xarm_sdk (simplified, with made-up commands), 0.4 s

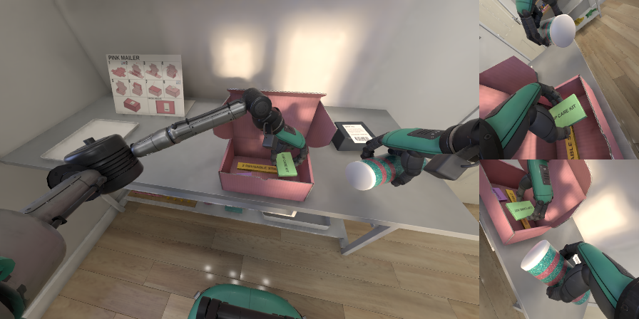R 450 -270 960, 10 -17 -98, 89 46 1, 59, tips 15 10 124, 24 84 125, 6 85 125, -10 43 56, -22 42 51. L 507 -60 890, 5 2 -100, -21 98 1, 50, tips 14 -12 124, 23 -77 125, 6 -77 125, -10 -43 56, -22 -42 51. Base. Head 10 38. Camera 154 14 1263, 67 14 -73, 17 -98 -3
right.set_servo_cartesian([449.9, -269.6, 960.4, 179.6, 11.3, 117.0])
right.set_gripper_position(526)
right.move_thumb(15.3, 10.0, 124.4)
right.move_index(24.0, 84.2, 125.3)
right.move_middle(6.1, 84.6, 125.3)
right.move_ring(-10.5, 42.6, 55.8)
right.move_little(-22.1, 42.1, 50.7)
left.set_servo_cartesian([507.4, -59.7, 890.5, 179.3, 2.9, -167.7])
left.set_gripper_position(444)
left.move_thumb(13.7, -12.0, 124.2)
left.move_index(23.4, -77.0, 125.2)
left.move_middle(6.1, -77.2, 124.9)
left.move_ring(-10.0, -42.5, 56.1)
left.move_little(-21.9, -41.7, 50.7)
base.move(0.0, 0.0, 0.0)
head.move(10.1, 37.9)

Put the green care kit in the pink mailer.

right.set_servo_cartesian([450.4, -270.7, 962.0, 179.6, 11.5, 117.1])
right.set_gripper_position(393)
right.move_thumb(15.9, 32.9, 121.5)
right.move_index(23.6, 72.3, 124.3)
right.move_middle(6.3, 73.1, 123.4)
right.move_ring(-10.7, 42.8, 55.7)
right.move_little(-21.7, 42.1, 50.6)
left.set_servo_cartesian([503.6, -60.7, 813.0, 179.8, 3.3, -167.6])
left.set_gripper_position(314)
left.move_thumb(15.6, -28.0, 122.2)
left.move_index(22.7, -69.7, 124.2)
left.move_middle(5.9, -69.6, 123.0)
left.move_ring(-10.3, -41.9, 56.3)
left.move_little(-21.2, -40.8, 51.1)
base.move(0.0, 0.1, 0.0)
